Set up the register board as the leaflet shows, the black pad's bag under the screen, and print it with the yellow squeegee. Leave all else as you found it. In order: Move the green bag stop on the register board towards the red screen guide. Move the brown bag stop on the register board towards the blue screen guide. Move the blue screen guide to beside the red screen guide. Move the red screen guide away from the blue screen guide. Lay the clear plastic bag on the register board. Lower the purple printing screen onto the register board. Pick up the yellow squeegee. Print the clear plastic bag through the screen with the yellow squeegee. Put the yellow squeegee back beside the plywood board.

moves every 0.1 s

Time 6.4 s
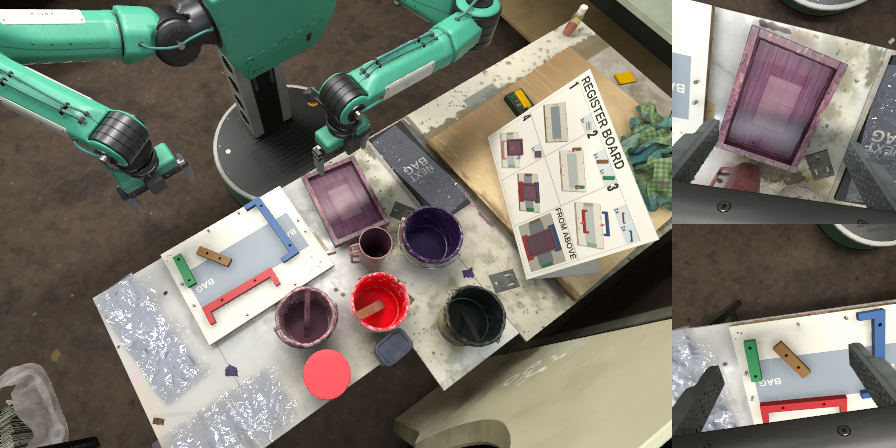C568 R406713353499600500581501558110e325646397 L500721381499600500581500559110e572676441

R500499501500500500460 L500499501
R500504498500500500460 L505499505499499500500
R499511493500501500460 L513499512499498499500
R499521486500501500460 L523499520498496499500
R498529479500501500500 L532498526498494498500
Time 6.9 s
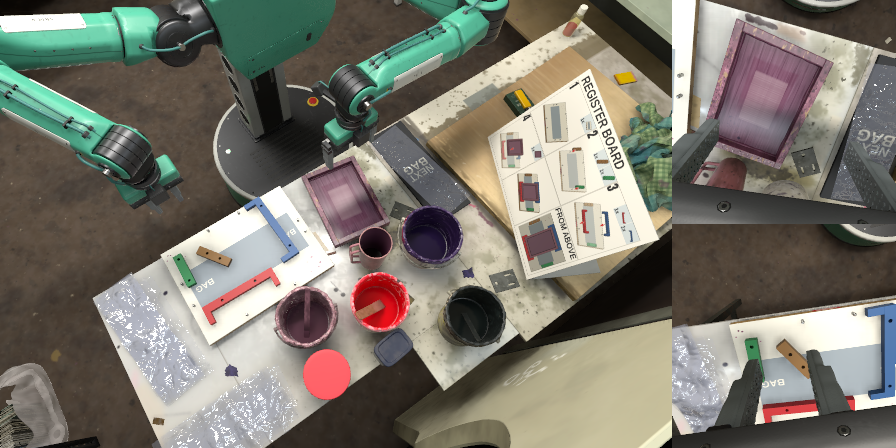C568 R406719349499600500582500558038e326648395 L507720387501600498578501562110e577676446

R497536473499502500500 L539499532497493498500
R497540471499502500500 L542499535497493497500
R497542470500502500500 L543499537497492497500e531497546
R497543469500502500500 L544498537498492497500
R497540471499502499500 L544498537498492497500
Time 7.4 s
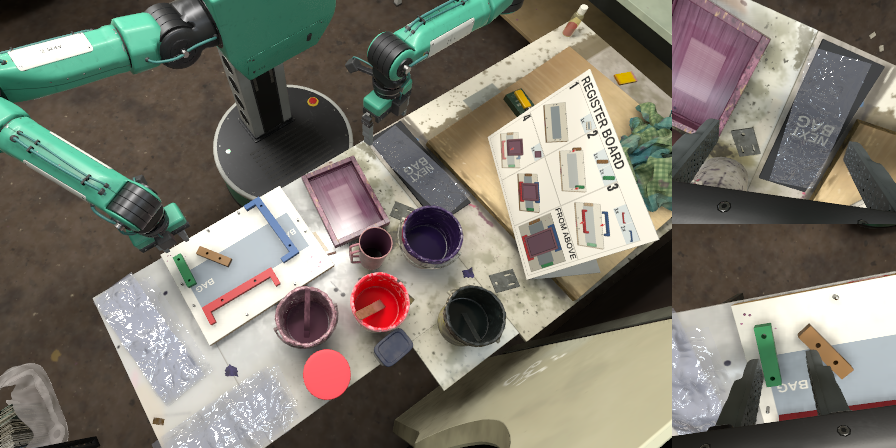C568 R404741333500600501584500555039e328663383 L530720404506600493569501572110e593675468

R498536474 L544498537498493497500
R498528479499501500500 L544498538498492497500
R498521486 L544499537498492497500
R499510492499501500500 L544499537498492496500
R500503497 L544499537498492496500e511502558
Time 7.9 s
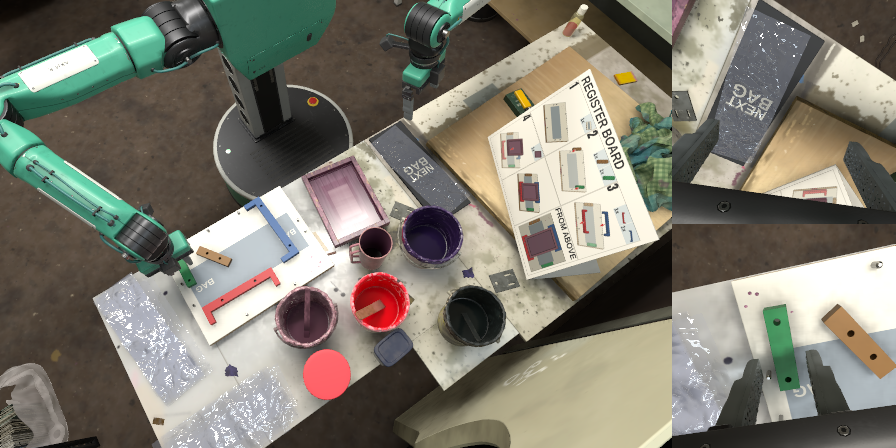C568 R403753324500600500585500553039e331673376 L553720423513599490558501581110e604678497

L544499537498492496500e507503558
L544499537498492496500e503503558
L544499537498493497500
L544498537498493496500
L544498538499492496500
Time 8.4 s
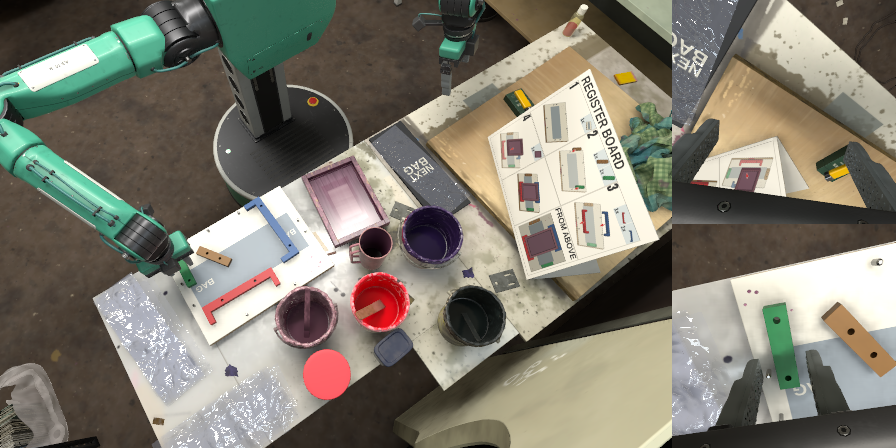C568 R404753324500600500585500553039e331672376 L576719442521597488547501588110e605680529

L544498537499492496500
L544499537499492496500
L544499537499492496500
L544499537499492496500
L543498537498492496500
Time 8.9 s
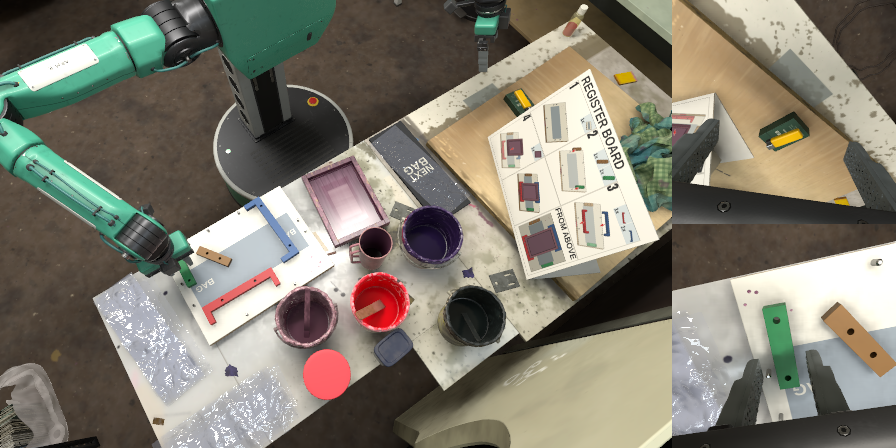C568 R404753324500600500585500553039e331672376 L600719461529595489534500594110e598684555

L543498537499492495500
L544499538499492495500
L544499537499492496500
L544498537499492496500
L541498535499493496500
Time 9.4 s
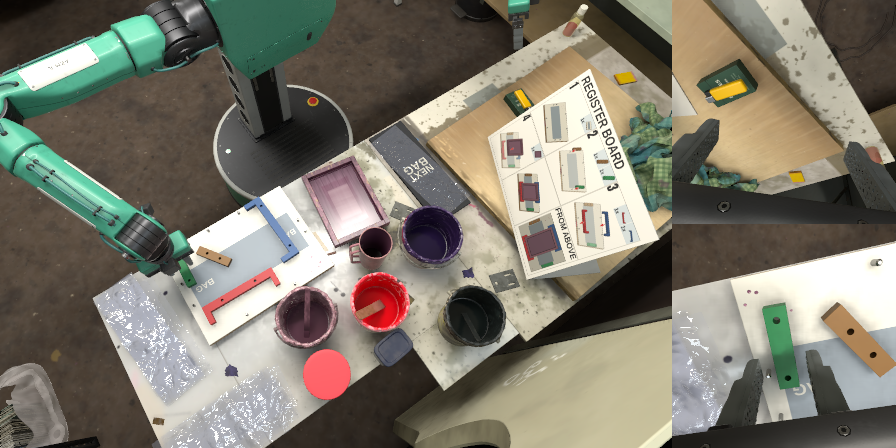C568 R404753324500600500585500553039e331672376 L623719480537593492520500598110e588687573

L538498533500493496500
L530499527500494496500e491504513
L521499519500496497500e494504508
L512499511500498498500e497502505
Le499500502
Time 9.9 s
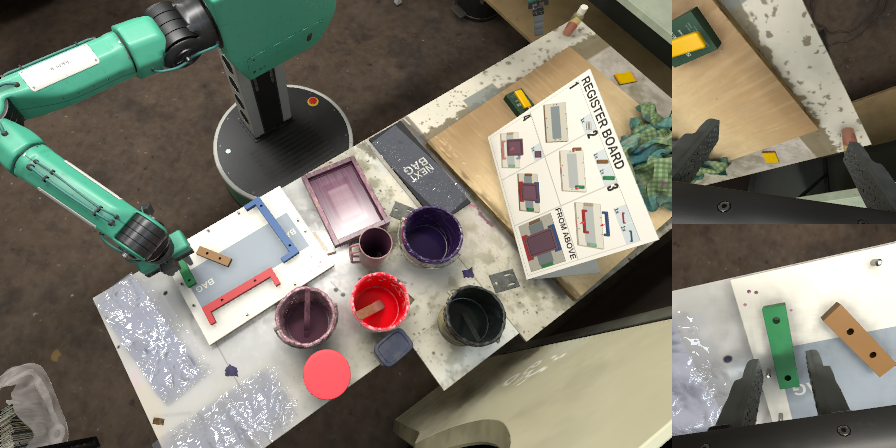C568 R404753324500600500585500553039e331673376 L636718490542591495513500599110e583688579

hold
hold
hold
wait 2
R498498502 L499498501
hold
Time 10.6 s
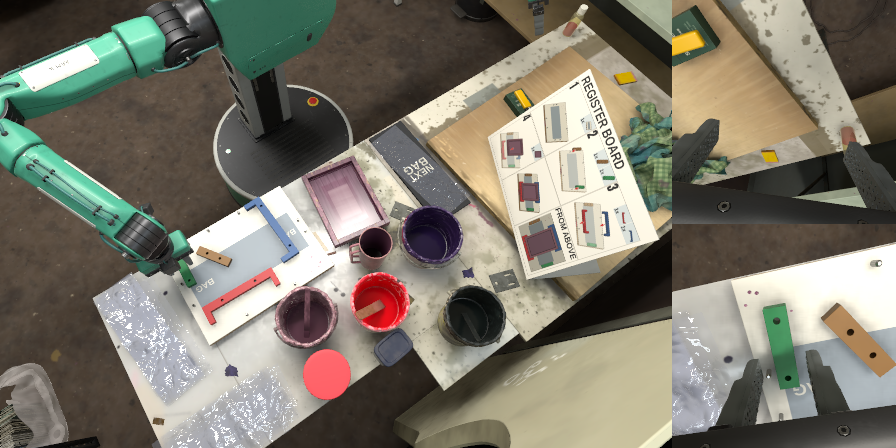C568 R403753324500600500585500553039e331673377 L636718490542591495512500599110e583688579

hold
hold
R499500501
R499505500
R499512500
R499516500
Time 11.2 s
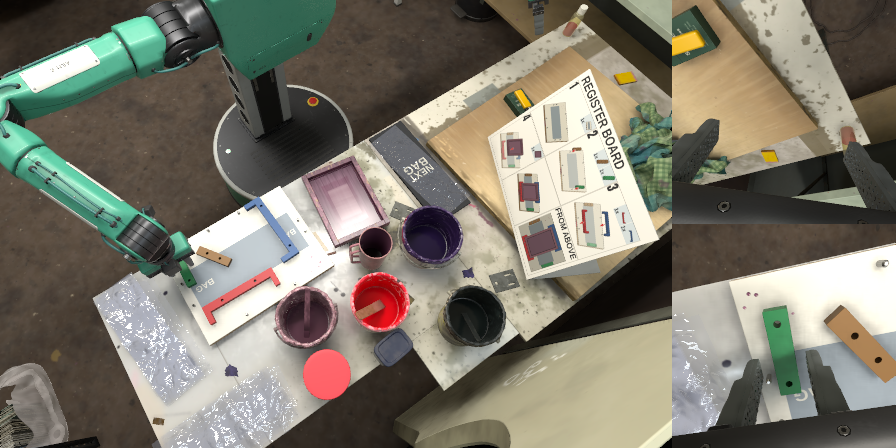C568 R403757324500600500585500553039e331673376 L636718490542591495512500599110e583688579

R499517500
R499515500
R499513501
R499507501
hold
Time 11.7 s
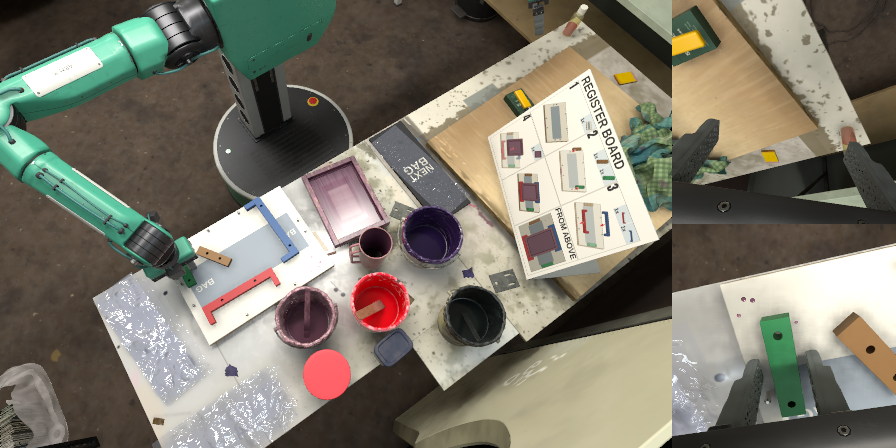C568 R403763324500600500585500553039e333673374 L636718490542591495512500599110e583688579

hold
R499499501500500500461
hold
hold
hold
R499498501
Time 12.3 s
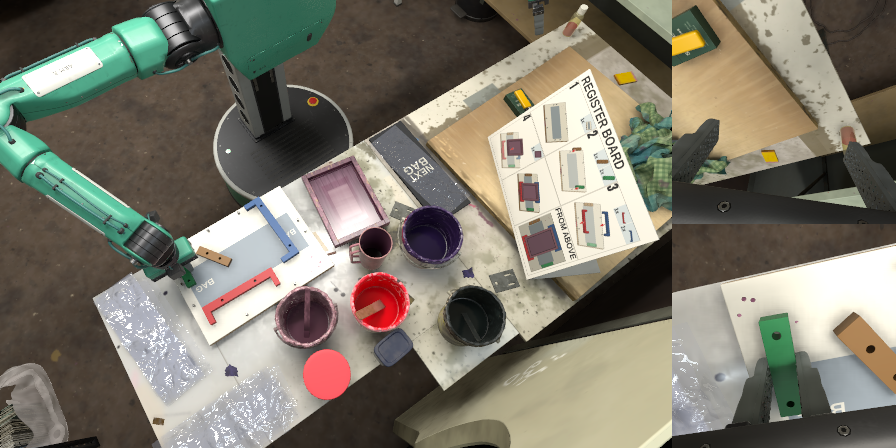C568 R403763324500600500585500553021e333673374 L636718490542591495512500599110e583688579

R499492501
R501485500
R507483493
R514485486500499500500
R520491481500498500500
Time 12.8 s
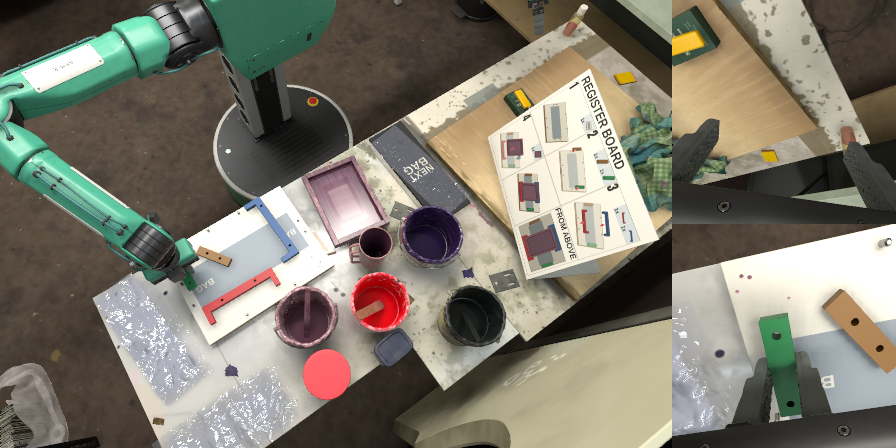C568 R407757320500600500584500554021e336668372 L636718490542591495512500599110e583688579

R521497480
R517499483499499499500
R512499488499499499500
R506498494
hold
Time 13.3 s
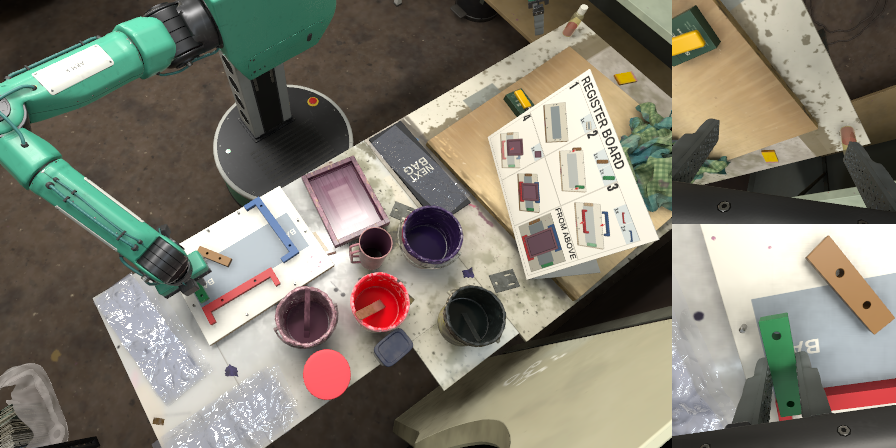C568 R413756313500600500583500555021e348660365 L636718490542591495512500599110e583688580

hold
hold
R492501496
R484502491
R482504490
R485506492
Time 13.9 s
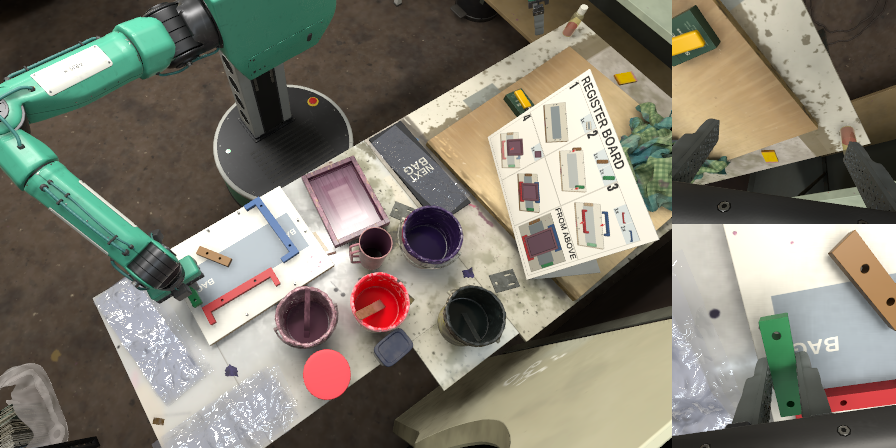C568 R409757310500600500583500555021e345662366 L636718490542591495512500599110e583688580

R491509495
R497510498
R499510500
R499509501
R499505501
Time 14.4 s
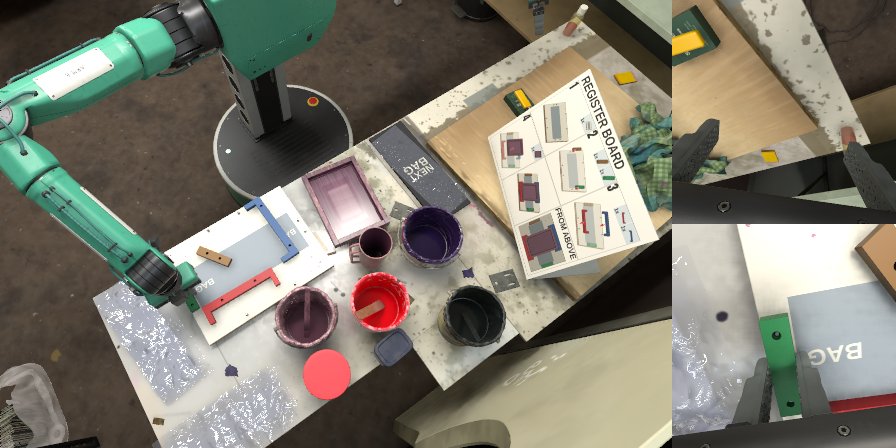C568 R406763309500600500583500555021e346664365 L636718490542591495512500599110e583688580

hold
hold
R500501501500500500515
hold
hold
hold
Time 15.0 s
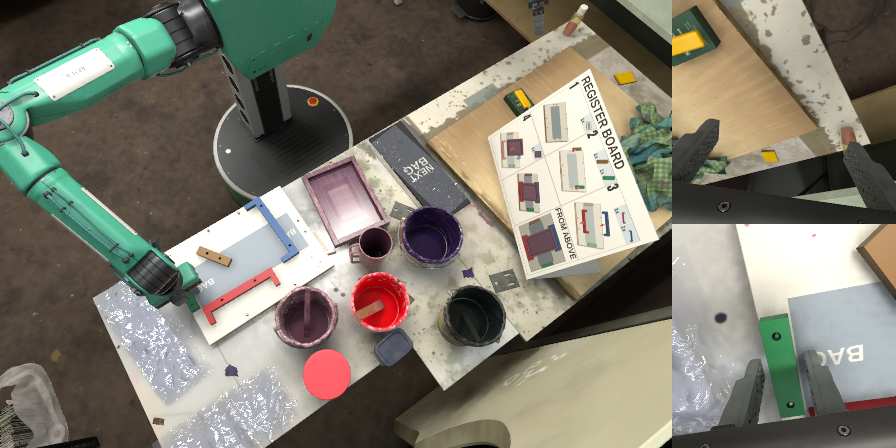C568 R407763309500600500583500555036e346664364 L636718490542591495512500599110e583688579

R499497501
R499491501
R499483500
R500478500
R500479501
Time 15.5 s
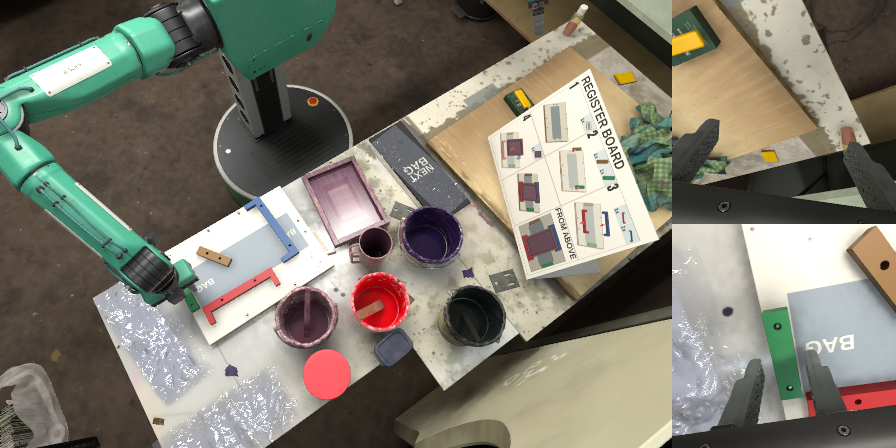C568 R407756309500600500583500555036e345663366 L636718490542591495512500599110e583688580

R499483501
R499490501
R499495501
hold
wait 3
R498498501
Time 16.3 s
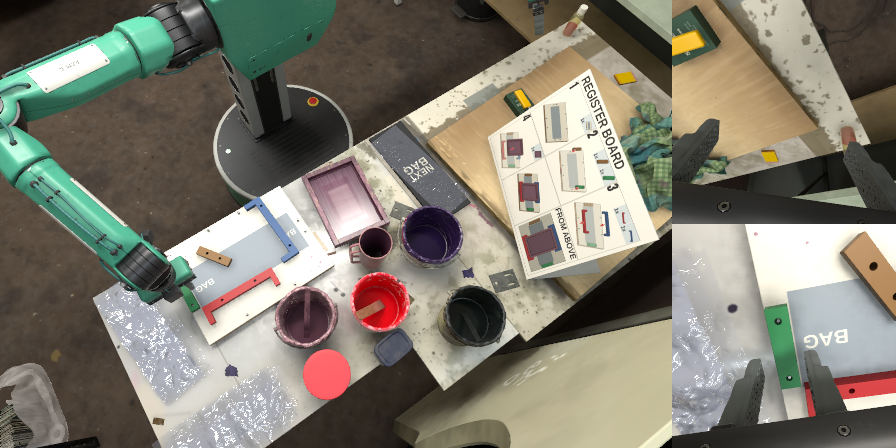C568 R406753309500600500583500555036e343662367 L636718490542591495512500599110e583688579

R497498501
R495497501e499497501
R494496501e498496502
R493495501e497497503
R491496501499501501500e496499504
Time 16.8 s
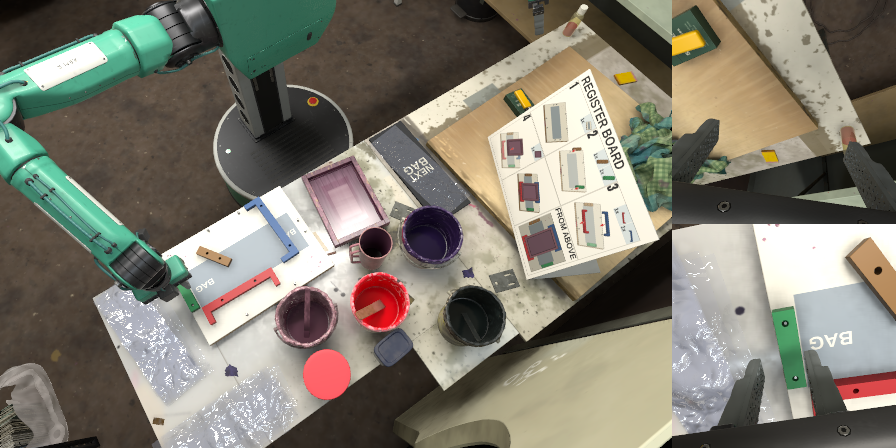C568 R404752309500600500583500555036e342662369 L636718490542591495512500599110e583687580

R491495501e495499505
R490494502e494498506
R488494503500501500500e494498506
R487494503e492498508
R487495504500501500500e492502507
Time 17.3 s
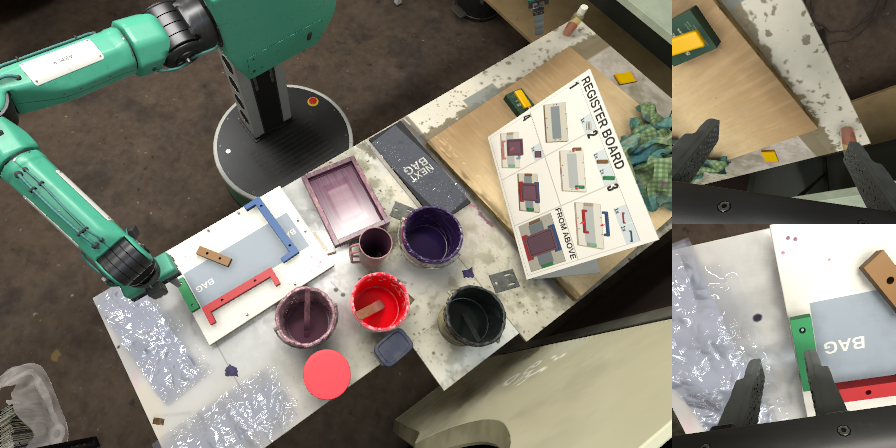C568 R399749310499600499584501554036e338661373 L636718490542591495512500599110e583687580

R487495504500501500500e491502508
R487495505500501500500e491500509 Le501504499
R488495506
R489496506501501499500
R489497507
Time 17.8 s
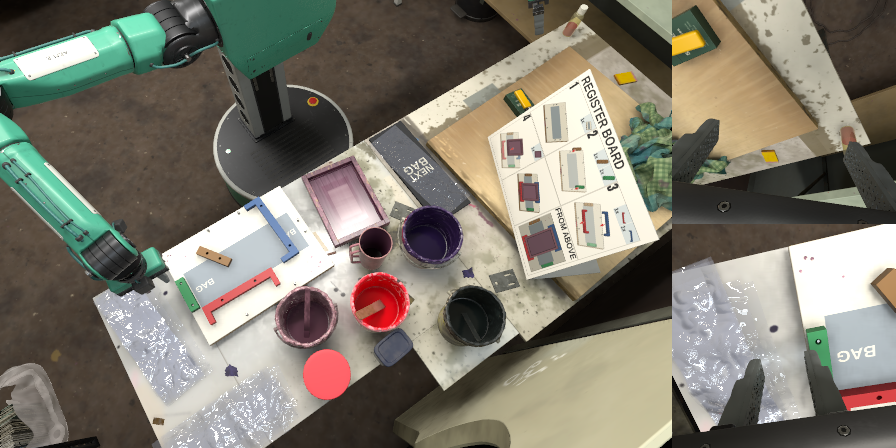C568 R393747312500600499585500553036e332663377 L636718490542591495512500599110e583688579

R489498507e490507509
R491498508501500499500e490508509
R492499509e490509509
R494500509501499499500e491511507
R496501509501498498500e491513507
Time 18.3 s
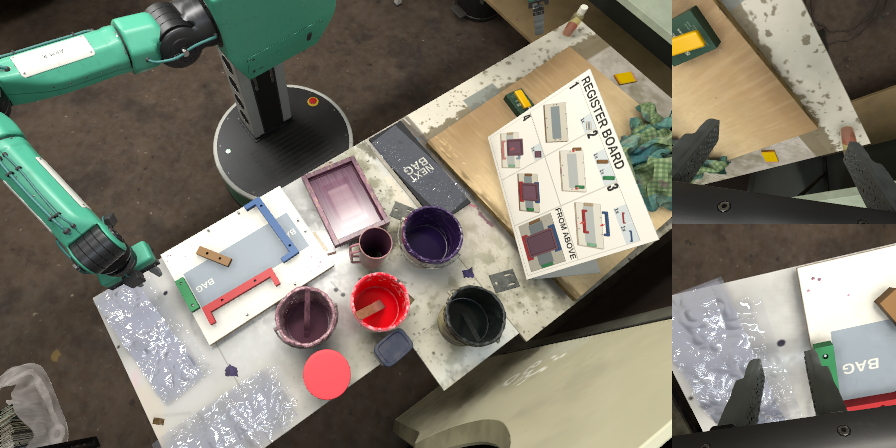C568 R389747316502600501585498553036e327667382 L636718490542591495512500599110e583688579

R498502509502498498500e492514506
R500502509502498498500e493515505
R502501509502498498500e494518503
R505501509501497498500e495519502
R507502509501496498500e497515501
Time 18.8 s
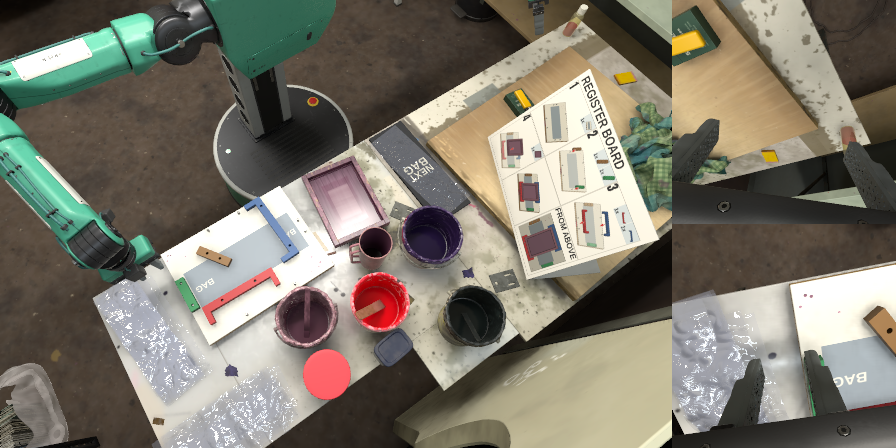C568 R390748320506600504582493556036e324674385 L636718490542591495512500599110e583688579

R508502509502496498500e498515500
R509501509502496498500e499517498
R511500508501495498500e500517497
R513500507500494498500e502514495
R513500507501494499500e502512495
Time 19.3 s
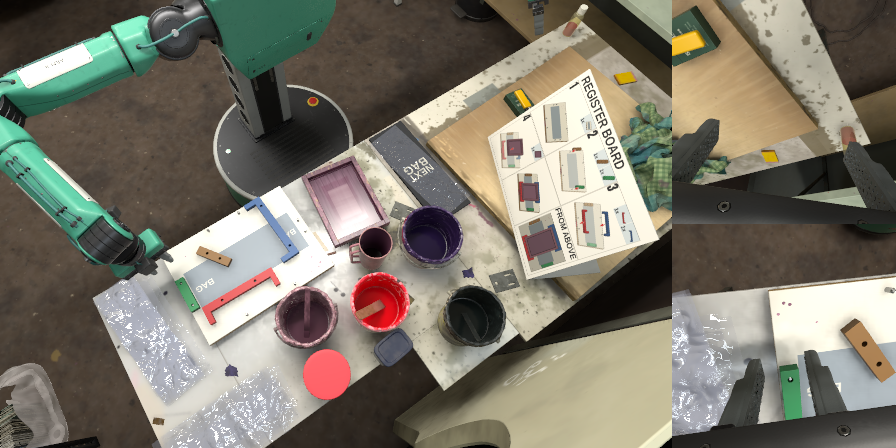C568 R396749324509599507577489563036e323682384 L636718490542591495512500599110e583688579

R514498506501494499500e504510493
R514497506500494499500e504510493
R514496506500494499500e504509493
R514495506500494499500e505508492
R514495505499493500500
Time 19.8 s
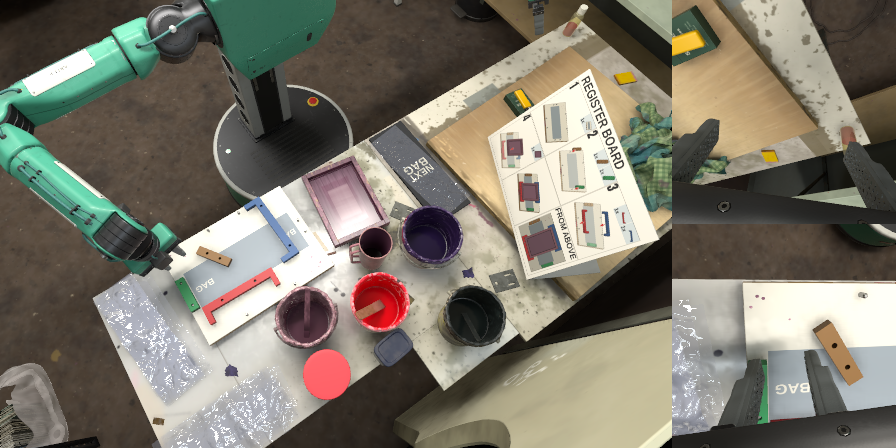C568 R403747327510599508569487571036e325686381 L636718490542591495512500599110e583689579

R514495504499493500500
R513493504499494500500
R512492504499494501500e506504492
R512492503498494501500
R511492502498494501500
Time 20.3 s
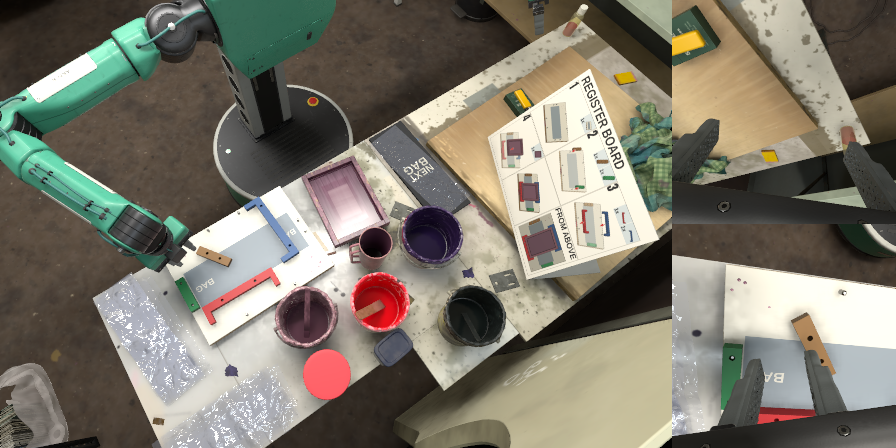C568 R410744329508599507560490579036e329689377 L636718490542591495512500599110e583687579

R510493503498494501500
R508492502498495501500
R507491502498495502500
R507491502499495502500
R506492502499496501500
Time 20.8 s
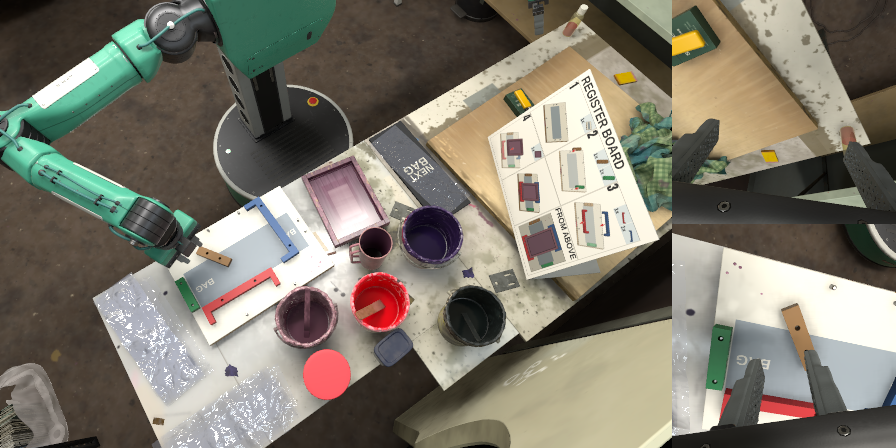C568 R415740330504600504553494585036e332692374 L636718490542591495512500599110e583688580

R504493501498497501500
R504493501498497501500
R503493501498497502500
R503494501499497502500
R502495501499498501500e502494496
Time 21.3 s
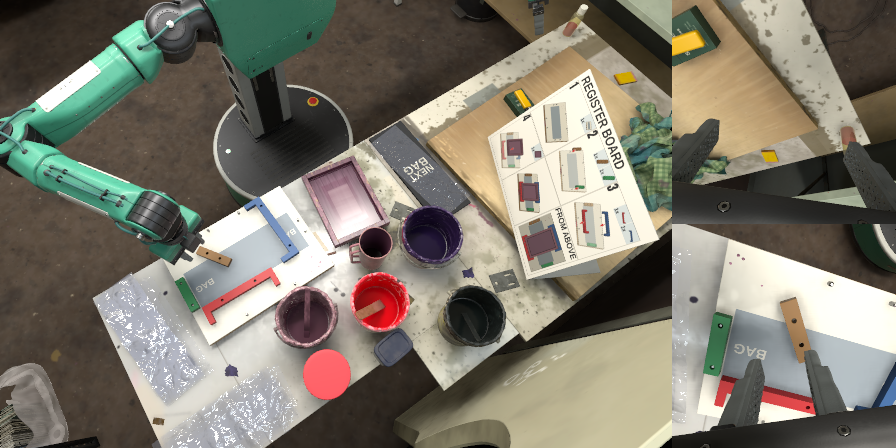C568 R417737330501600502548498588036e334693371 L636718490542591495512500599110e583688580

R501496501499498501500
R500495501
R501497501
R501498500499499500500
R500499501
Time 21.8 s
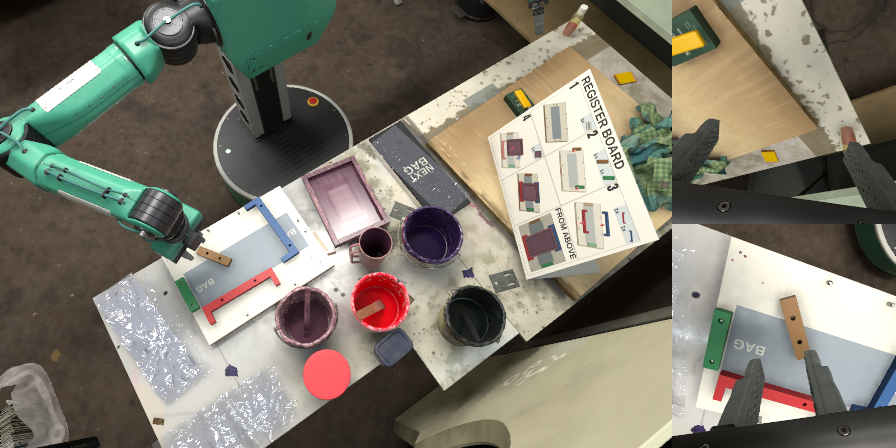C568 R418735330500600500546499589036e335692371 L636718490542591495512500599110e583688580

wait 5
R499499500
hold
hold
R500499500
hold
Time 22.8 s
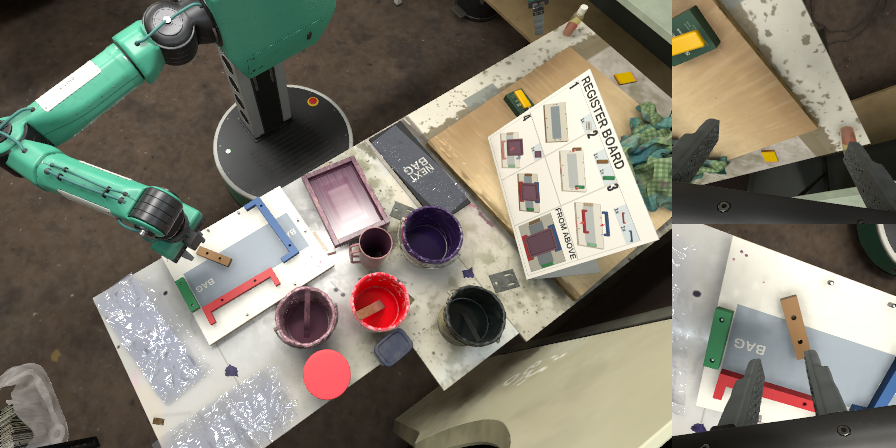C568 R418735330500600500546500589036e335692371 L636718490542591495512500599110e583688580

R500500501500500500503
R500506502500499500500
R501513503500498500500
R501521505500497500500
R502526506500497500500
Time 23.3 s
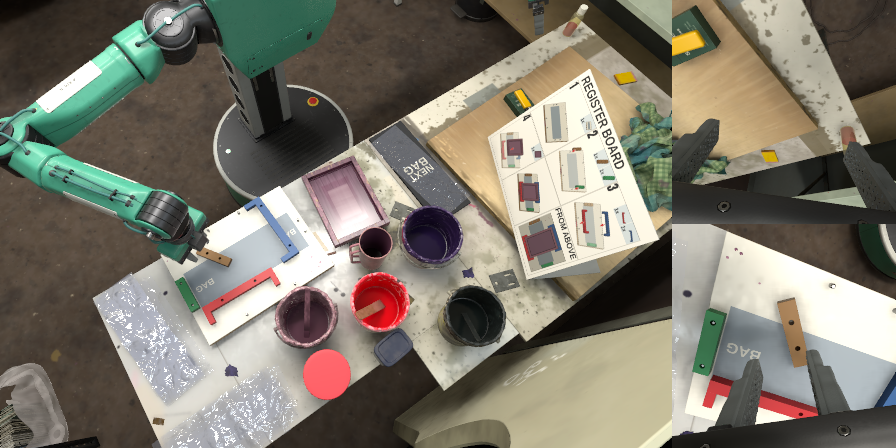C568 R419742331500600500543500590039e335692371 L636718490542591495512500599110e583688580

R502528506500496500500
R503526506500496500500
R502520505500497500500
R501514504500498500500
R500507502
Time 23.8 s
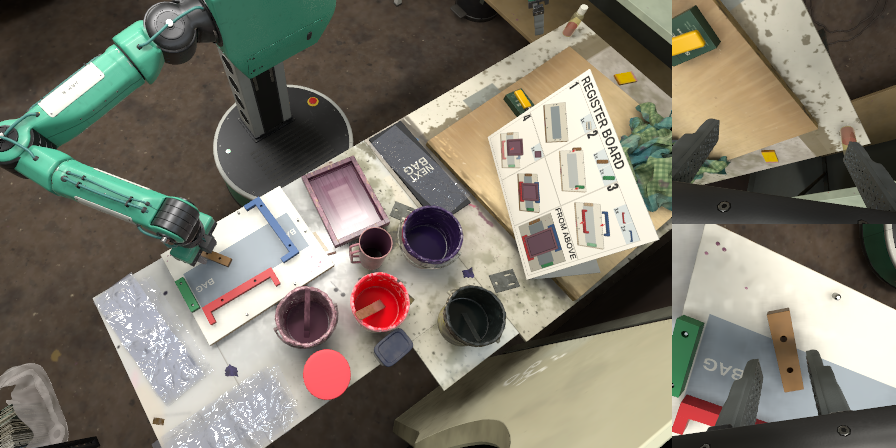C568 R420753333500600501538499593039e335694371 L636718490542591495512500599110e583688580

R500502501
hold
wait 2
R501504500
R502510499
R502516499
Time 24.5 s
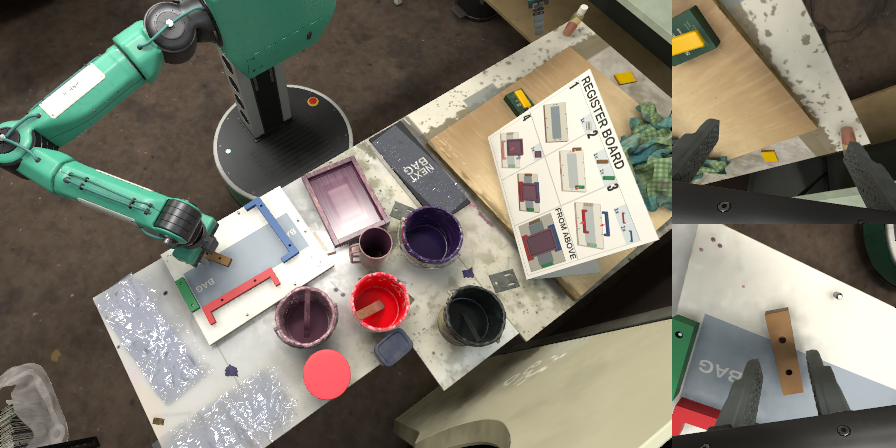C568 R421755333500600500538500593039e335695370 L636718490542591495512500599110e583688580

R501518500
R500516501
R500511501
R500506501
hold
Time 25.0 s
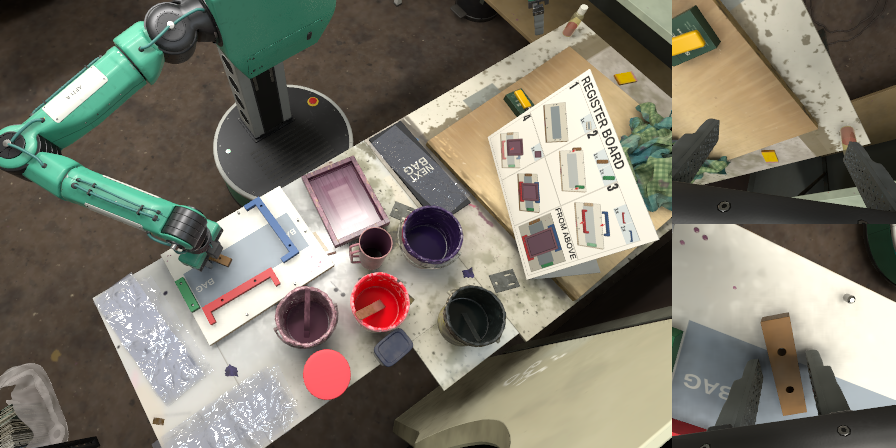C568 R421762333500600501538500593039e336697370 L636718490542591495512500599110e583688580

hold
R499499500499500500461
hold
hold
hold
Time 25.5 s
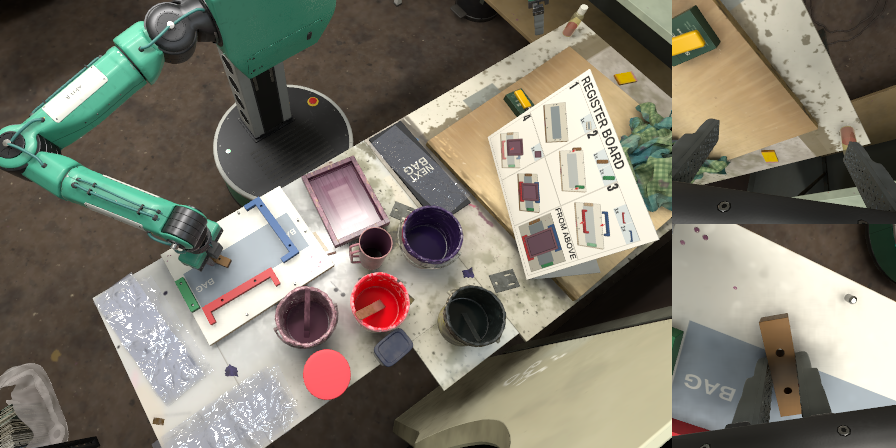C568 R421762333500600500538500593021e336697370 L636718490542591495512500599110e583688580

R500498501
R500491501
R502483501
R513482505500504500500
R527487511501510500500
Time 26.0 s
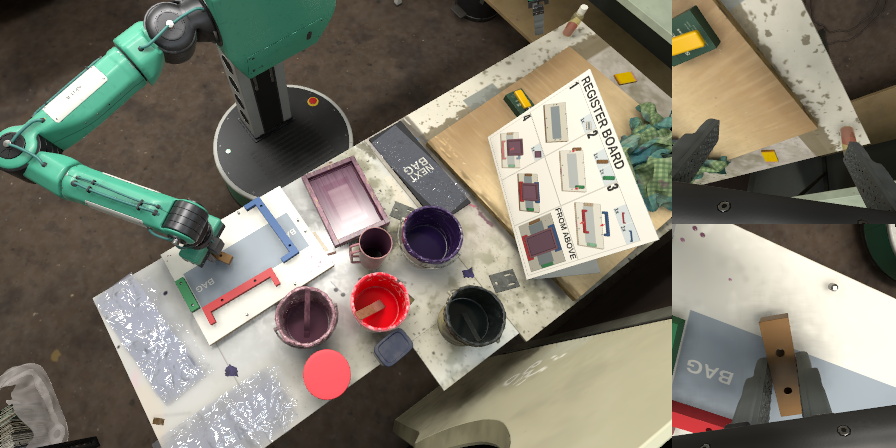C568 R425757334500600500541500591022e337697369 L636718490542591495512500599110e583688580

R539494514501514500500
R545498516500516500500e532517477
R547500517500517500500
R547499517500517500500
R547500518501517500500
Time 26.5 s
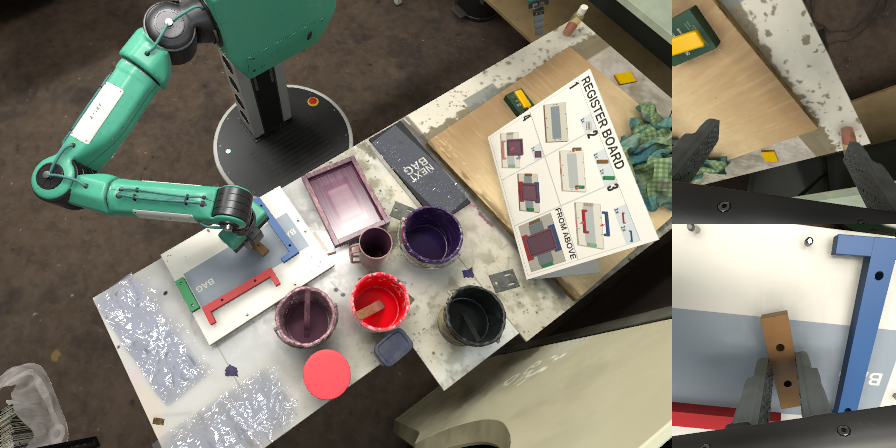C568 R449756342500600500567500575021e355706358 L636718490542591495512500599110e583688579

R546500517500517500500
R542500515500515500500
R536500514500513499500
R527500511500510499500
R518500507500507500500
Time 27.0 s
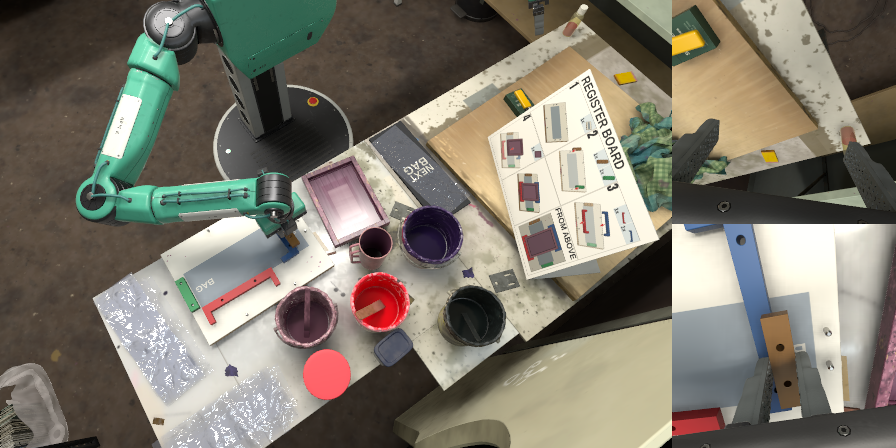C568 R468756349500600500582500557021e374714350 L636718490542591495512500599110e583688580

R508499503
hold
R499500501500500499500
R499500501
hold
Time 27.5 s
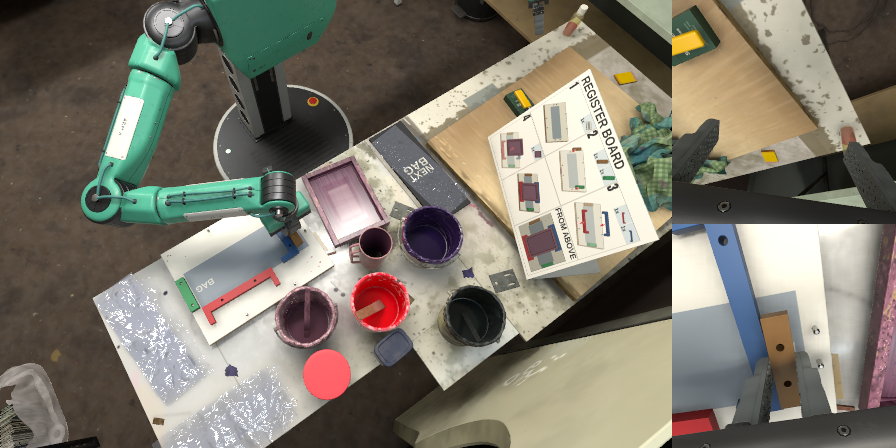C568 R470756350500600500583500555021e377714350 L636718490542591495512500599110e583688580

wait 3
R499500500
hold
hold
R507500505500501500500
R514500510e517501496
R517502511
R514504509500501500500
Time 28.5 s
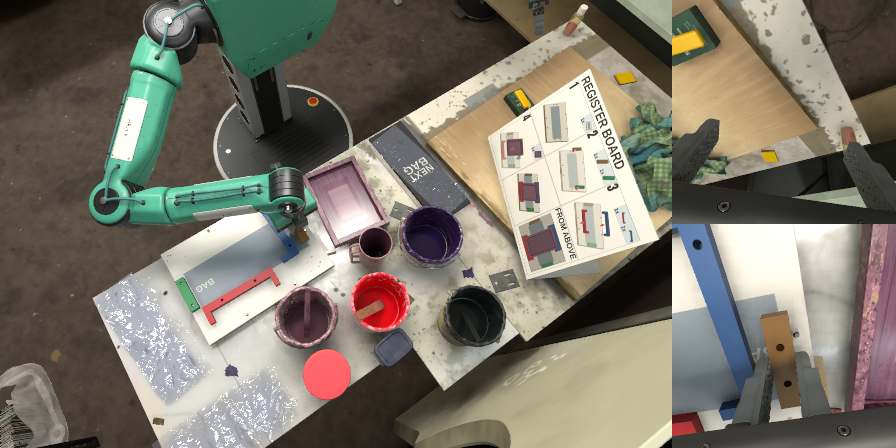C568 R474757353500600500584500555021e382715349 L636718490542591495512500599110e583687580

R507507506
R501512503
R499516501
R499519502
R499518501
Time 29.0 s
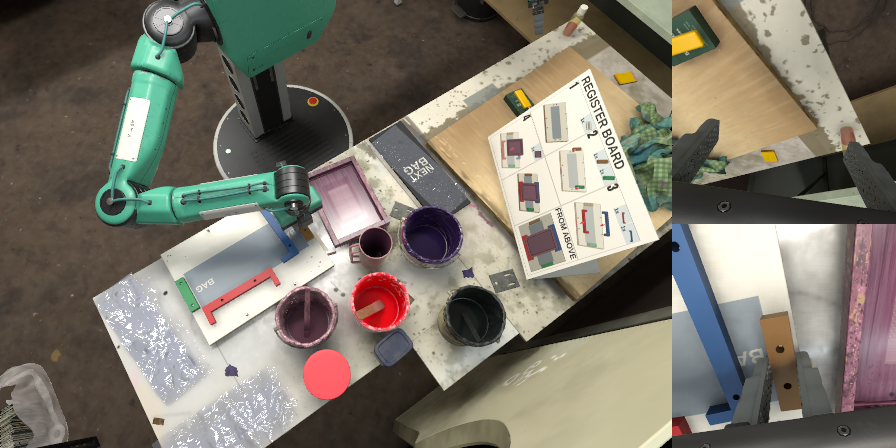C568 R476758354501600499584500554022e384716349 L636718490542591495512500599110e583687579

hold
hold
R499505501
R498497500
R492491497
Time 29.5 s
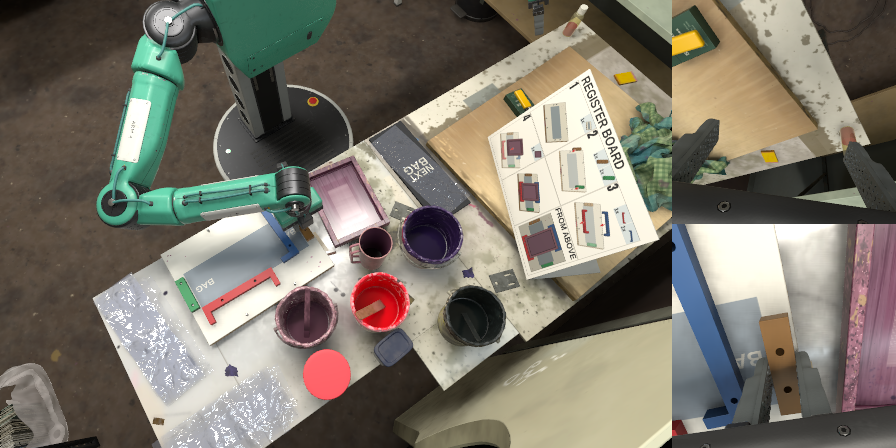C568 R477759354500600500584500554021e384717349 L636718490542591495512500599110e583688579

R486486493
R483489491
R484495490
R489500494
hold
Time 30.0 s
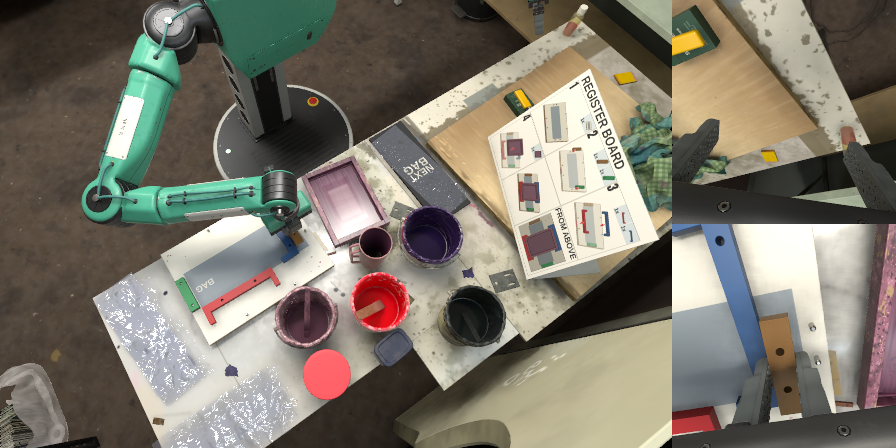C568 R470755350500600500584500554021e377714350 L636718490542591495512500599110e583688580

hold
hold
R507501506500499500500
R514503511
R516506513500499500500
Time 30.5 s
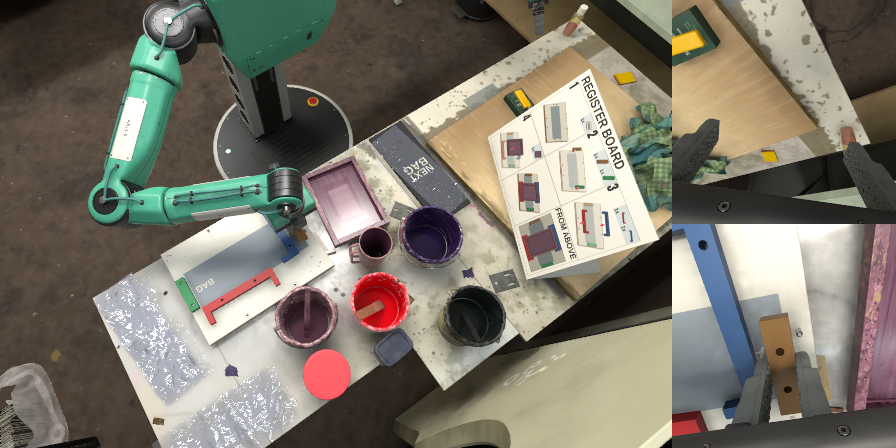C568 R474756352500600500584500555021e380715349 L636718490542591495512500599110e583687580

R512508510
R507509506
R502510503
R499510501
R499511500
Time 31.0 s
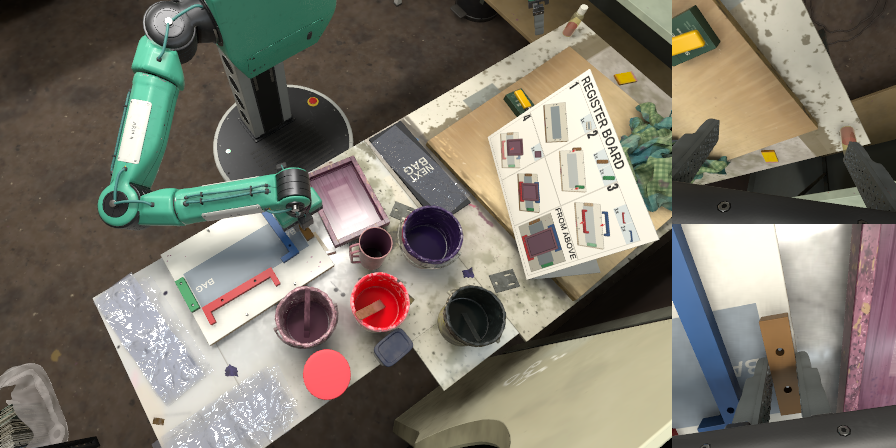C568 R476762355500600500583500555021e384718349 L636718490542591495512500599110e583687580

R499506500
hold
hold
hold
R499503500500500500515
hold
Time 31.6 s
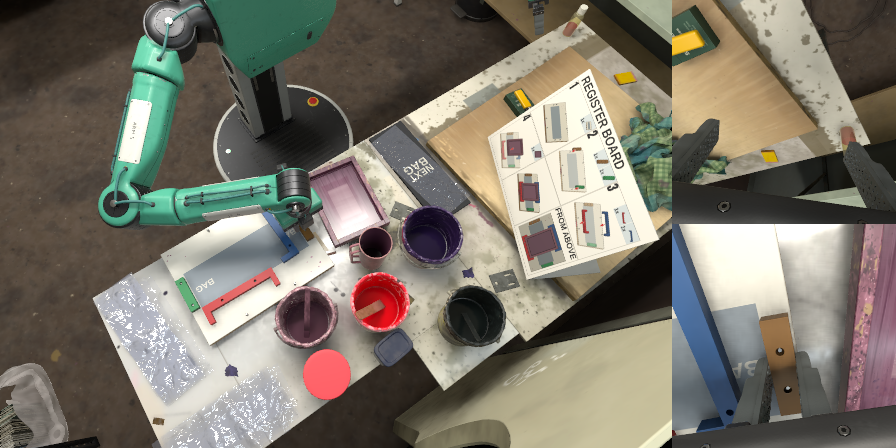C568 R476762355500600500583500555031e384718349 L636718490542591495512500599110e583687580

hold
hold
R499495500
R499487500
R497479496
